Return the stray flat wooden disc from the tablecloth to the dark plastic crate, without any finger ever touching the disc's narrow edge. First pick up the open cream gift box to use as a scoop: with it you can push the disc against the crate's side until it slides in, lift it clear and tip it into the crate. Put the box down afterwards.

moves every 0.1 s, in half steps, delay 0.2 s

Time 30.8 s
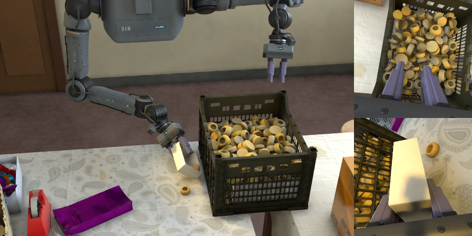C534 R507801632552541425432573494046e399771710 L586728644494588454401490493030e613685742

hold
R494486498500496500500
R486468495500492500500
R476442489500488500500
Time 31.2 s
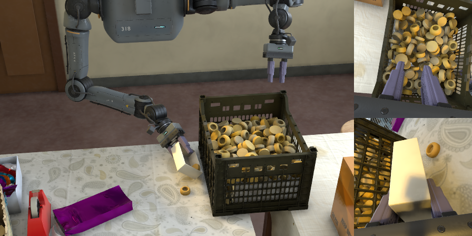C534 R507800632553541426433574493046e397771710 L586728644494588454401490493030e613685742

R472418488500482500500
R475402490500482500500
R482398498499484502500
R492394502499486502500
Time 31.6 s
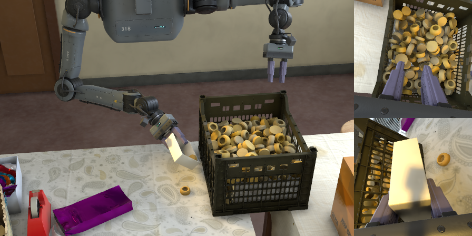C534 R501783629561541432434574486046e386767704 L586728644494588454401490493030e613685742

R497394505499486502500
R501394506499488504500
R505396506498488506500
R523402501495488507500e552492456
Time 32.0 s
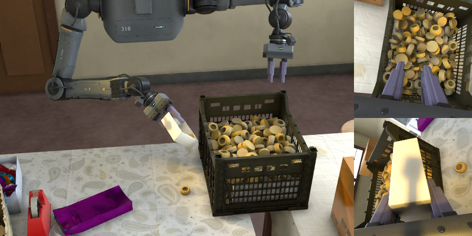C534 R500760631566542438434572478046e383763696 L586728644494588454401490493030e613685742

R546416497494486513500
R574444490490484518500
R596472483488484521500
R603488483487486523500
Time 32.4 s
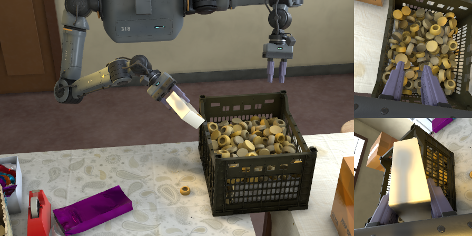C534 R509742630568545443431564467046e399760685 L586728644494588454401490493030e613685742

R602494485484486523500
R593498488483488525500e570448451
R579502491482488526500e561448460
R557508498479490527500e542450463
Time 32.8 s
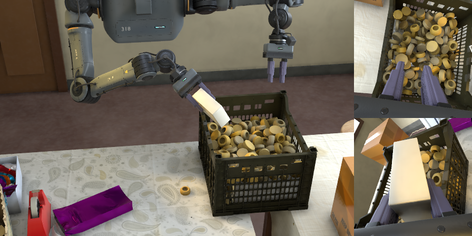C534 R531740627565551444424546454046e417749672 L586728644494588454401490493030e613685742

R537514503476494527500e524456465
R522518507475494526500
R516518508475494526500
R514518507476496527500
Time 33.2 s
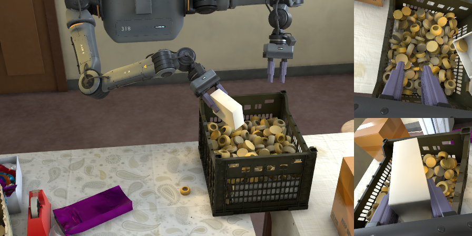C534 R541743627558553438421521443046e424739664 L586728644494588454401490493030e613685742

R515516510476496527500
R515516510475496526500
R515516510475496526500
R516516508476496527500
